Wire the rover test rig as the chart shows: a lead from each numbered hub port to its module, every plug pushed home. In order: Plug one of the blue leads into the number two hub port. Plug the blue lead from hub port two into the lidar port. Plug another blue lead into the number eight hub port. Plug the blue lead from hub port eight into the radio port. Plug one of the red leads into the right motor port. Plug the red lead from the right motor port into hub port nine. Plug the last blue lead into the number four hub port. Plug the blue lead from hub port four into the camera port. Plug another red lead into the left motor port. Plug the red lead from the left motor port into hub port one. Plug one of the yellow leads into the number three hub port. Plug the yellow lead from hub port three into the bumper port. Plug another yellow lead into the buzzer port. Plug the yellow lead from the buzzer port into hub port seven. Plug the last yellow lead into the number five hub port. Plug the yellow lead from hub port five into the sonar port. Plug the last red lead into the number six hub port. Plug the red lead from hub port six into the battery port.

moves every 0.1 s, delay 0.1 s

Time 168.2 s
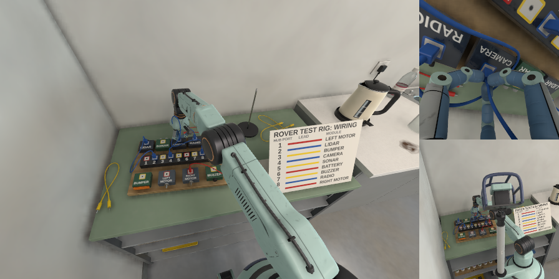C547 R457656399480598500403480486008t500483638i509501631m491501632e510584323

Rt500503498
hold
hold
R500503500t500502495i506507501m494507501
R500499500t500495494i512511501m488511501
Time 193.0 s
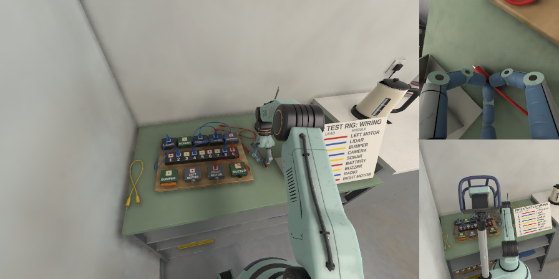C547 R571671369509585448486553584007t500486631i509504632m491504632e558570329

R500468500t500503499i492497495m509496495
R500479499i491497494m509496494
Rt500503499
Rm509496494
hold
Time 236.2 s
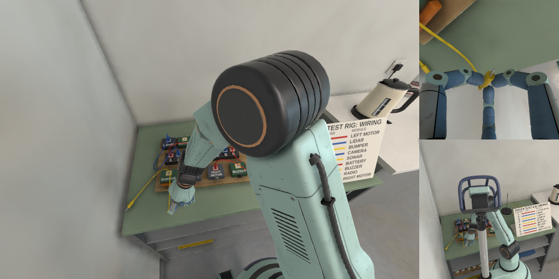C547 R469661309469594484555504416012t500483631i510506631m487506632e518526288

R511507500491532498500
R512507500491531497500
R512507500491532497500
R512509500492529497500
R508514500495518498500
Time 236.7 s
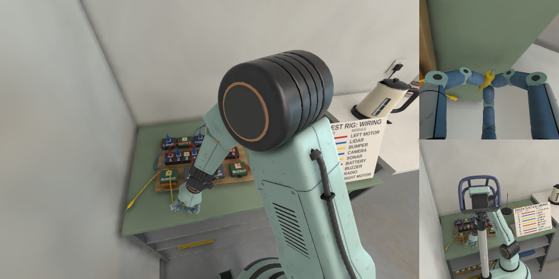C547 R476666309465593489490484402012t500483631i510506631m488506632e520527291

R502519500498506499500
R499518501t500505497i501497499m500497498
R499513501
R501506500m500497499
Rt500506496
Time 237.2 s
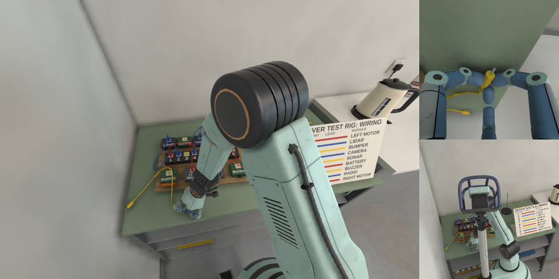C547 R477674309465593489479481404013t500483631i511506631m487507631e517533296

hold
hold
R499501500t500503498i500498499m500498499
Rt500500501i499500500m500499500
Rt500498500i502501500m498501500
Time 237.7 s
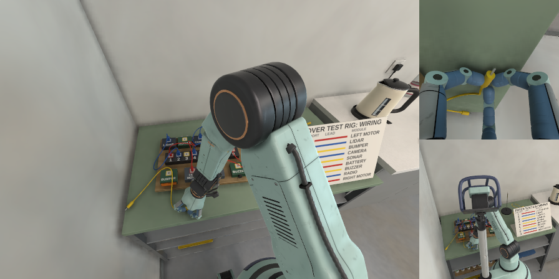C547 R477674309465593489480481404013t500484631i511506631m487507632e517533296

Rt500495500i504502500m496502500
Rt500494500i508504500m494504500
Rt500493501i508504501m493504501
R500499500t500498501m496503501
R500498500i503501501m498501501
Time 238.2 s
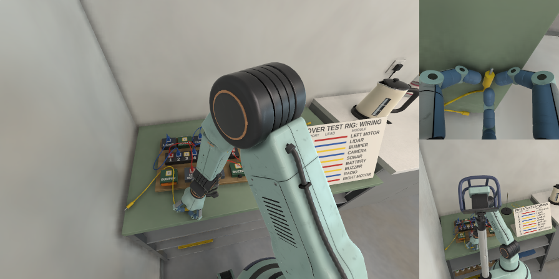C547 R477674309465593489480481404026t500478631i517510631m482510632e517533296

Rt500501501
R500499500
hold
hold
R501483500t500504500i497499501m503498500
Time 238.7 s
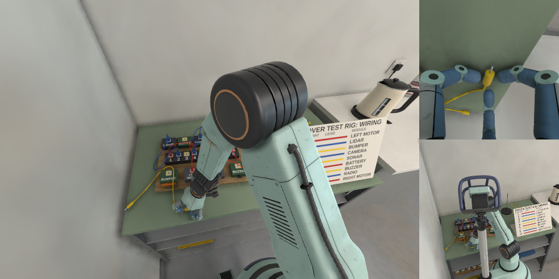C547 R477673309465593489480481404030t500477633i519511632m480511633e517532295

R501468500500498501500t500503499i497499499m503499499
R499476498502486503500t500503500i497499500m503499500
R498491498503474505500t500502498i497498498m503498498
R498499499503468506500t500499500i501500500m500500501
R499499498504467507500t500502499i497498499m503498499
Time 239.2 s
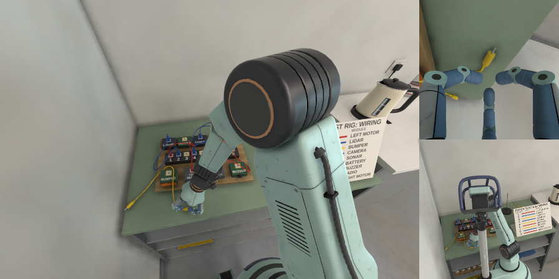C547 R476664308463591483507484401022t500481632i516509632m484509632e522527291

R499499497504467508500t500499501i501500501m499501501
R499499498504468508500t500502499i497498499m503498498
R499499498504468508500t500500501i501501501m499501501
R499499498503468508500
R499499498503468508500
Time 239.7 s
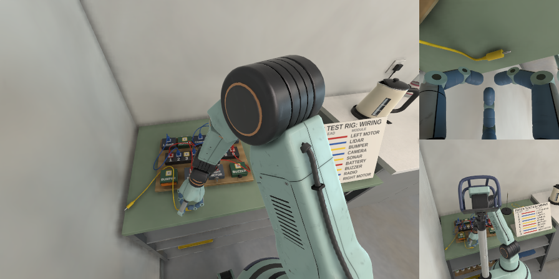C547 R476663306467588466570498429021t500481632i516509632m484509632e520531295

R499499498503468509500
R499499498502468509500
R500499498502468509500
R500500499502468509500
R499499499502469509500
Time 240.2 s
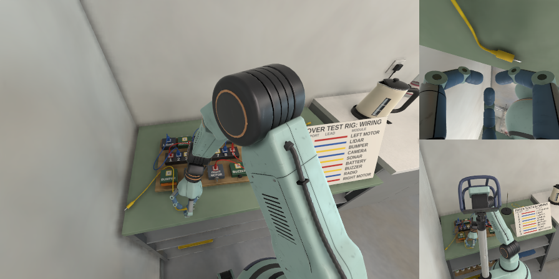C547 R476663305476585453596514477022t500481633i516510632m484510633e518534298

R499499499501468509500
R499500499501467509500
R499500499500468509500
R499500499500468509500
R498500500500468508500
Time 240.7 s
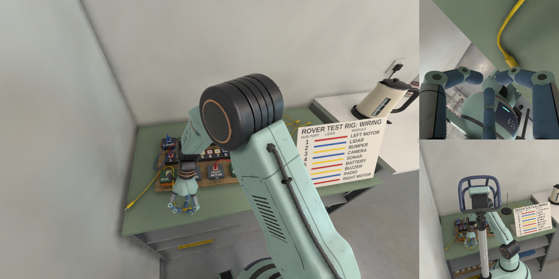C547 R476662304495584445585532542022t500481633i516510632m484510633e511539299

R498500501499467508500
R497500501498468508500
R497500501498468508500
R497501501498468508500
R497501501497468507500
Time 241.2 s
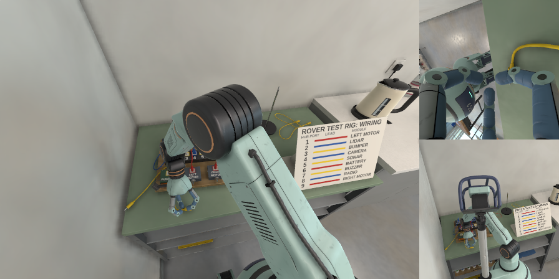C547 R475662304517583447538544581022t500481633i516510632m484510633e504544298

R496500502497467507500
R495500503497467507500
R495500503496468506500
R495500502496468506500
R495499503496468505500
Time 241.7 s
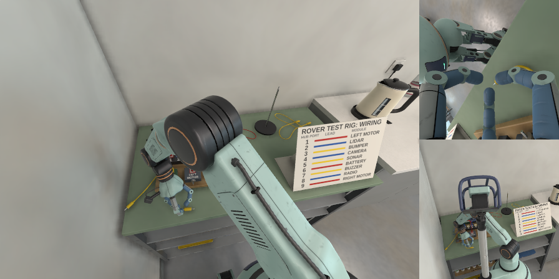C547 R473662306535583456484551585022t500481633i516510632m484510633e498547296

R495499504495467505500
R494499503495467505500
R493499503495467504500
R493498504495468504500
R494498505494468503500
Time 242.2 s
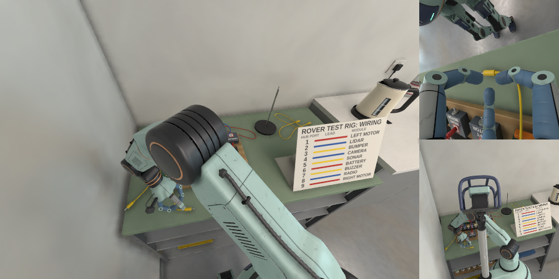C547 R470662309549584478430553547022t500481633i516510632m484510633e491548289

R493498504494468503500
R493499504495470502500
R496499502497482501500
R498499501499494500500
hold
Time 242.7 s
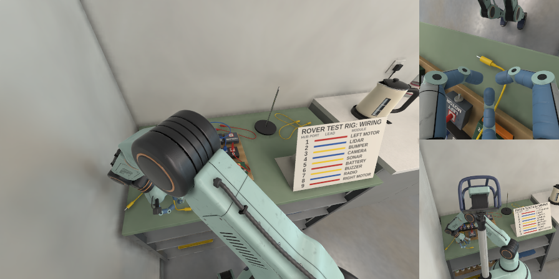C547 R467661311553585493416553510022t500481633i516510632m484510633e489547285

hold
R507509497500494501500
R513518495500488501500
R515520494500486500500
R514520494500486500500
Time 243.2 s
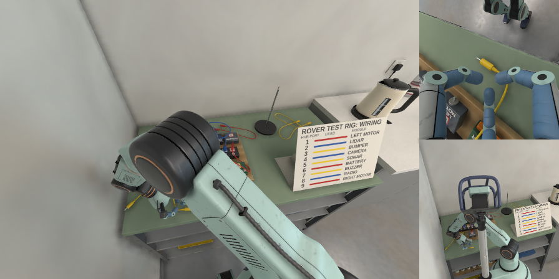C547 R471666309553585499415553500022t500481633i516510632m484510633e489547285

R510517497
R506514499501497500500
R502510501
R500507500
hold
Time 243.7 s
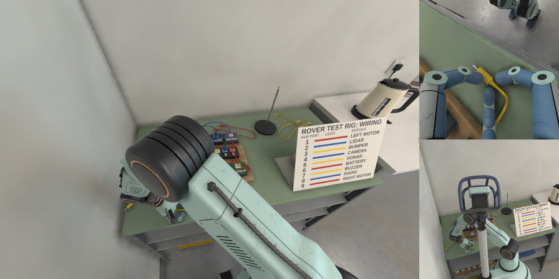C547 R475674309553585506416553492021t500481633i516509632m484509632e487549284

hold
hold
R501503500t500505500i496499501m504499501
R501504500
Rt500505500
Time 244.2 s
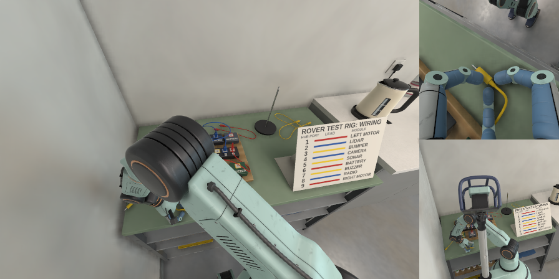C547 R475674309552585505415553492017t500483633i514507632m486507633e487549285

Rt500499500i495499500m505498500
Ri495498500m505498500
Rm505498500
Ri496499501m505498500
Rt500502500i497500499m503499498
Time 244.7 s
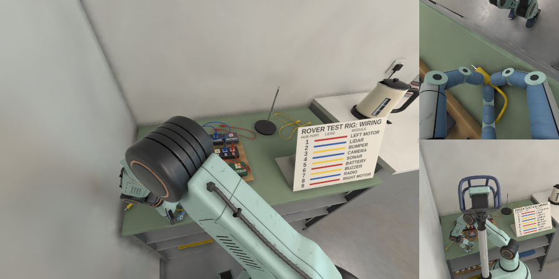C547 R475674309553585506416553492011t500482632i511504633m490505633e487549284

R501503500t500504498i495499496m505499496
R501502500
R501499500
R501495500m505498496
R500489500t500503500i494498497m506498497
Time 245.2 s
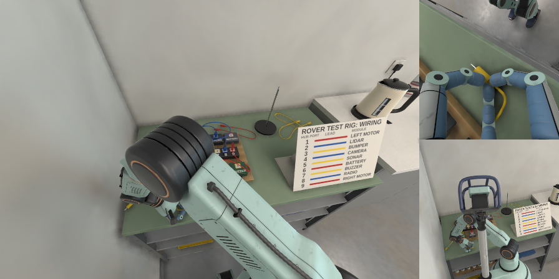C547 R475674308553585505416553492008t500485631i509504632m491504632e487549284

R500484500t500503499m506497496
R500475500i493497496m507497496
R500469500t500503499i492497495m508496495
R500479500t500503499i491496494m509496494
R500493500t500504498i490496493m510496493
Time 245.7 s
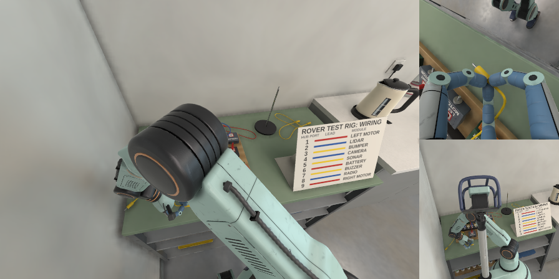C547 R475661309552585506415553492005t500488630i509503632m491503633e492541281

Rm511495492
Rt500504499i489496492m512496492
Rt500498506i488496492m512496492
Rt500499505i491497494m509497494
Rt500499505
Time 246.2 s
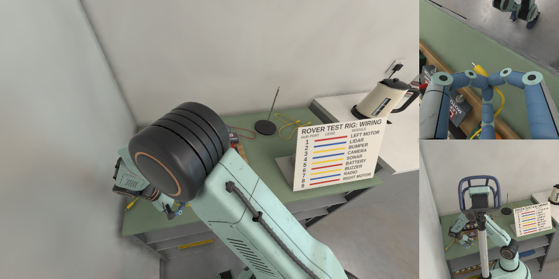C547 R475661309553585505416553492002t500491630i509502633m492502633e492541281

Rt500498505
Rt500496506
Rt500495506i490497493
hold
hold
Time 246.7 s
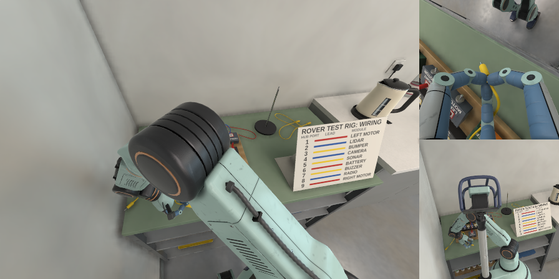C547 R475661309553585505416553492004t500488636i508501632m492500632e492541281

hold
hold
R504475503496498502500
R507449506493496503500
R510440506492496504500
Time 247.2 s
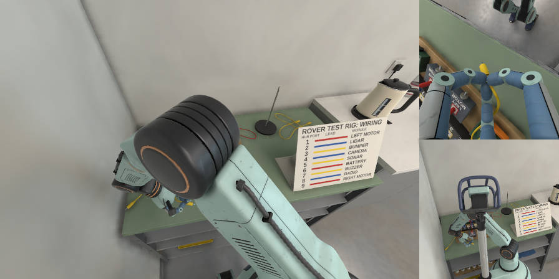C547 R476650310550586503415550486004t500487637i508500632m492500632e499533280

R511442506492496504500
R510441505493495504500
R510441504493495504500
R510442502494495504500
R510441502495494504500
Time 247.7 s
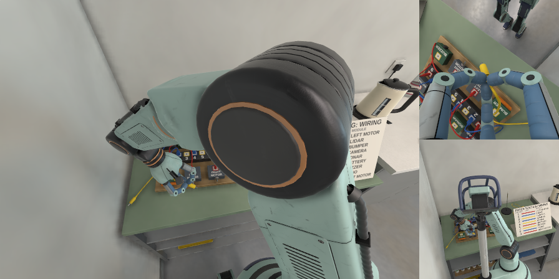C547 R481617312542591496412539472004t500487637i508500632m492500632e518518272

R510441500495493505500
R509442498495493506500
R510441498496492506500
R509442500497492507500
R505445507496491510500
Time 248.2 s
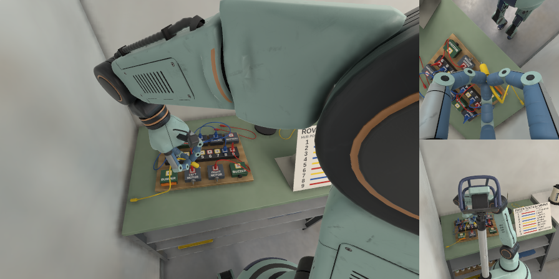C547 R486584312530595494414525456004t500487637i508500632m492500632e535510262

R500455515495490512500
R490486528496492512500
R481520539496495511500
R478537543496497509500
R479542540497498508500
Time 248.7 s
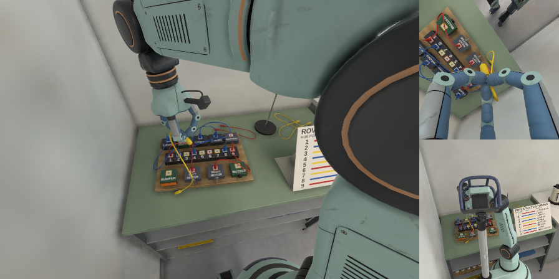C547 R481579325512599490417504445004t500487637i508500632m492500632e534512267

R481545538498498508500
R483546538499499508500
R487547538499500509500
R490547538498500509500
R493549538498499509500
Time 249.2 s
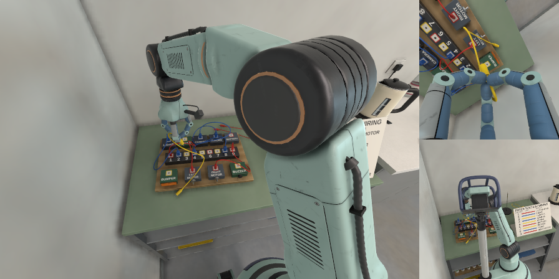C547 R471605348496599484419488443004t500487637i508500632m492500632e523525289

R495550538499499509500
R498550537499500509500
R500550537499500509500
R501550536500501510500
R502549533500501509500
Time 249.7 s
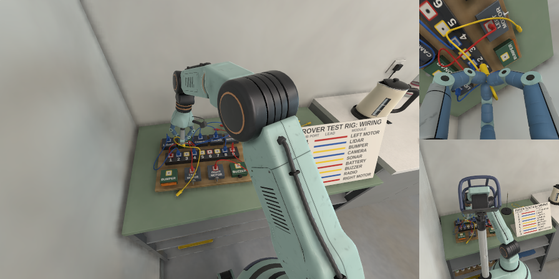C547 R469632368480596481423472442004t500487637i508500632m492500632e520543307

R502541520501501506500
R500532507
R499522500
R500517499500500500500
R500509500
